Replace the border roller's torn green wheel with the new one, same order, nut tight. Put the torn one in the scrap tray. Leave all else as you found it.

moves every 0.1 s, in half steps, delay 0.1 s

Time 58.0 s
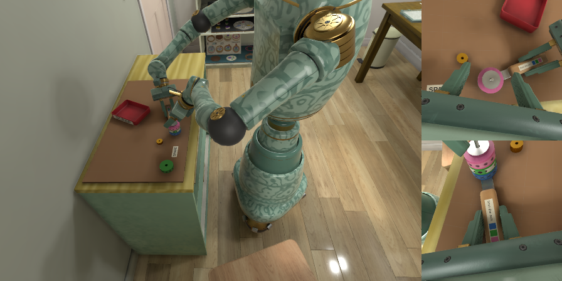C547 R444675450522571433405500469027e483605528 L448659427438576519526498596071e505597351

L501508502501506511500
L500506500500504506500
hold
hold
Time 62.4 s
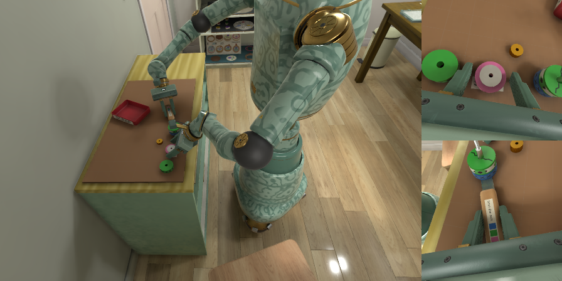C547 R444675450522571433405500469027e483605528 L449676401430571507510500599065e519606339

L501468496500500500506
L498462485
R502498500 L496466468500502500500
R500486500 L494476443
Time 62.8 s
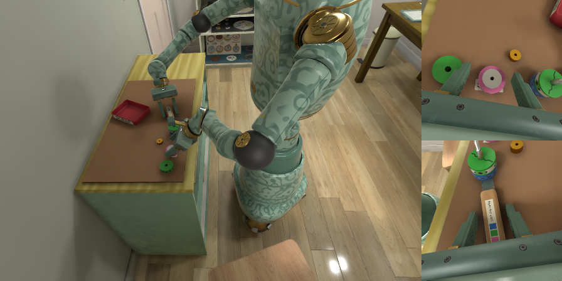C547 R444675450522571433405500469048e483605528 L449670398430571508510500599071e519603337

R500472500 L491484428500502500500e525460459
R500470500500504500500 L491490428e523464465
R500474498500508500500 L493494438500502502500
R501474496500514500500 L497506462
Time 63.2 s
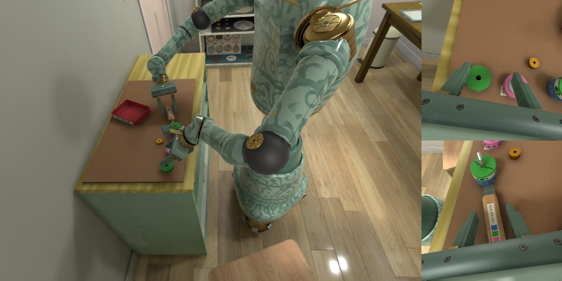C547 R444670450521571432404500471048e483603531 L447667384430571508512500599071e524595329

R501468488500520500523 L499514479
R507472471500528500500 L500512492
R514480452500532500500 L500504498
R519484441500536500500
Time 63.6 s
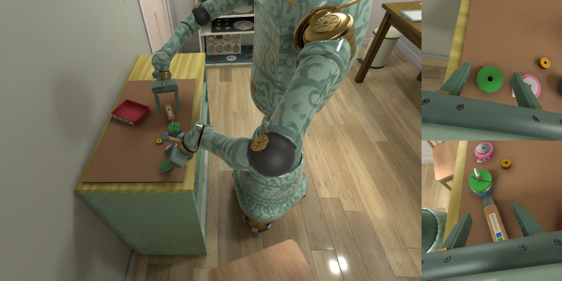C547 R445665446509571430401500487071e484601536 L447669380430570509512500599071e526595327

R521486433500540500500
R522488435500538500500
R521488439498536500500
R517492451498532500500
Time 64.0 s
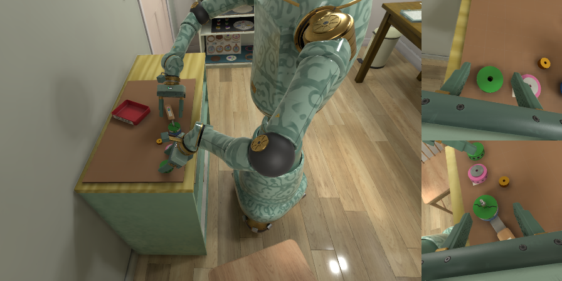C547 R449662432490571430401500514071e482599534 L447669380430570509512500599071e526595327

R511498464500526500500
R505506481500520500500
R501512494500514500500
R500510500
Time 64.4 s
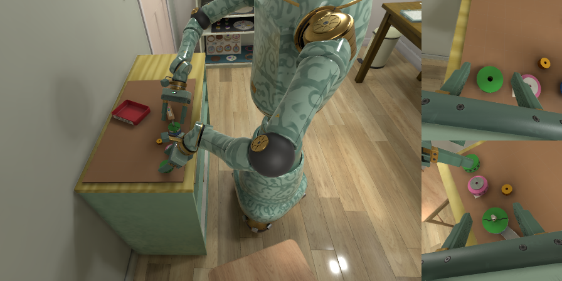C547 R451663426477571433405500532071e483604530 L447669380430570509512500599071e526595327

R500504502500502500500
hold
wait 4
R502502500
hold
